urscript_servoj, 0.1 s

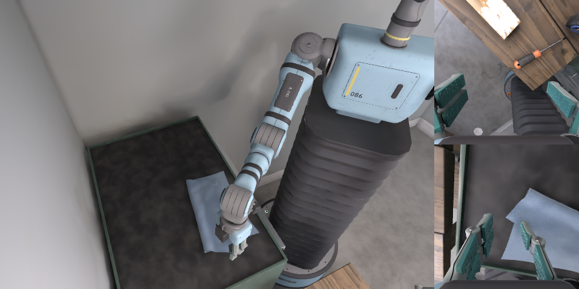R joints 54 7 51 4 -105 26, 528 -268 54, 0 0 -100, -51 -86 0, 44. L joints 68 0 46 0 -114 0, 552 212 158, 0 0 -100, 0 -100 0, 120. Torso joints 492. Camera 865 -209 833, -64 -21 -74, -34 94 3
servoj([0.9411, 0.1189, 0.8833, 0.0710, -1.8289, 0.4605]) # right
rq_move(162) # right
servoj([1.1880, 0.0005, 0.8020, 0.0001, -1.9901, 0.0000]) # left
rq_move(0) # left
set_torso([0.492])

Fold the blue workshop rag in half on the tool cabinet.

servoj([0.9442, 0.1179, 0.8428, 0.0636, -1.7981, 0.4743]) # right
rq_move(191) # right
